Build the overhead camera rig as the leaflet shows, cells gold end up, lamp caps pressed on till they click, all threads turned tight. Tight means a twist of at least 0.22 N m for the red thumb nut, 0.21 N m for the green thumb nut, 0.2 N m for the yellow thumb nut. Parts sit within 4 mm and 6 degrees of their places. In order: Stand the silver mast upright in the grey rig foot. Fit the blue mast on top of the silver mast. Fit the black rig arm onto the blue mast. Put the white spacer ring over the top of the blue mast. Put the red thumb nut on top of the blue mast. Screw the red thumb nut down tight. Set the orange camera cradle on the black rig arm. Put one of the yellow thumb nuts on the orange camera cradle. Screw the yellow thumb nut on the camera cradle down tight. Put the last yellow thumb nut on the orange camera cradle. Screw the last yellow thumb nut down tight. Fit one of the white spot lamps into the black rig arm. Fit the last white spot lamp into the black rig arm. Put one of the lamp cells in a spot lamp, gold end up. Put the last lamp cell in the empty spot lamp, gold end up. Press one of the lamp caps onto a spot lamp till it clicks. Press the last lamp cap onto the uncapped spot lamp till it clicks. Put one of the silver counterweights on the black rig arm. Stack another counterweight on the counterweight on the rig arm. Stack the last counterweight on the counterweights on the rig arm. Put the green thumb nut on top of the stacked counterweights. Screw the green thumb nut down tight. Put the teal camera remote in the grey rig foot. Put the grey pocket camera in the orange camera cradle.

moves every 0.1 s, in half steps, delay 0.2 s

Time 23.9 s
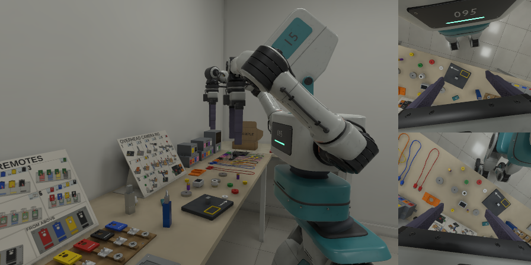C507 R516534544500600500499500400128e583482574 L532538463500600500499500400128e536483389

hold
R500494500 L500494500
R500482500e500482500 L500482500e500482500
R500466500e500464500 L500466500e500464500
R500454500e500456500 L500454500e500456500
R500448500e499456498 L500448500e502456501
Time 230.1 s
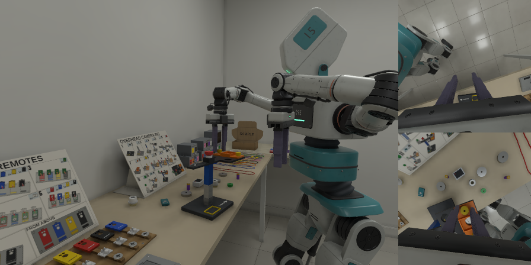C507 R523559523498600496587504549034e559489592 L566554440501600500440500420045e598500373

R500500500501396504500
R500498500501394504500
R500500500503394505500
R500500500503394505500
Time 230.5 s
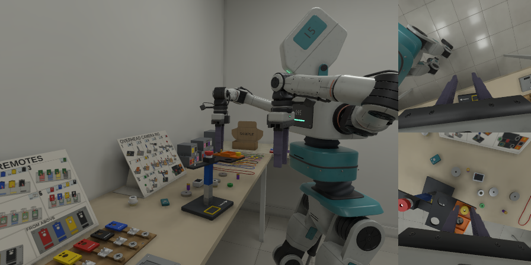C507 R523559523498600496526504597034e558492593 L566554440501600500440500420045e598500373

R500500500503396503500
R500500500501396502500e498508501
R500500500501394504500
R500500500501394504500
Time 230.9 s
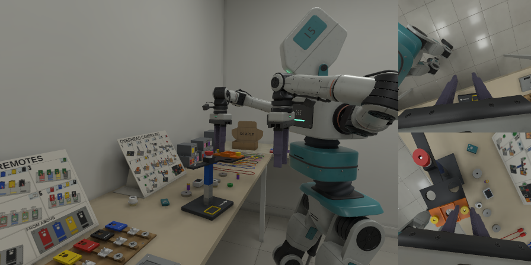C507 R523559523498600496448502585034e557495593 L566554440501600500440500420045e598500373

R500500500503396505500
R500500500503396505500
R500500500503394503500
R500500500503394503500e498506499
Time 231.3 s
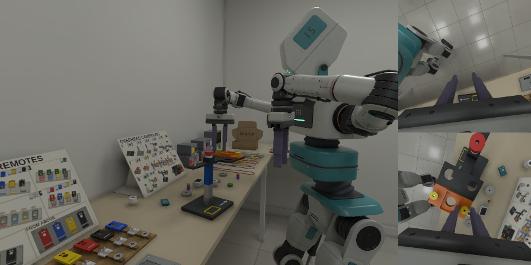C507 R523559523498600496401498512034e556499594 L566554440501600500440500420045e598500373

R500500500501396502500
R500500500501396504500
R500500500503394505500
R500500500503394505466
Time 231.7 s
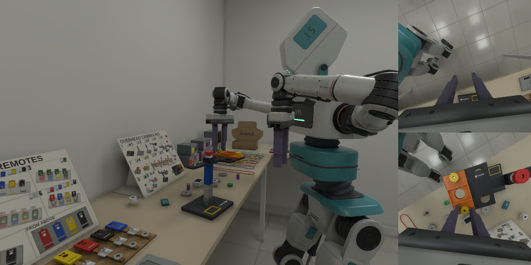C507 R523559523498600496416496445034e556500593 L566554440501600500440500420045e598499373

R500500500503396503500e500502500
R500500500501410502500
R500500500500484500500
R500500500499564498500
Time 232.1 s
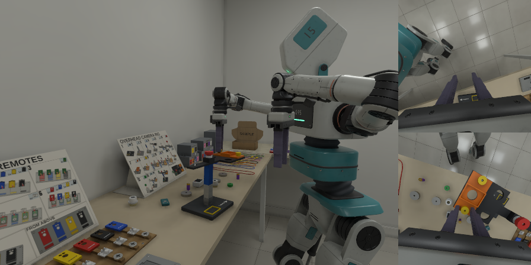C507 R523559523498600496480496402034e555502593 L566554440501600500440500420045e598500373

R500500500499598496500
R500500500499604496500
R499500502499606496500
R501500502499606496500e504486501
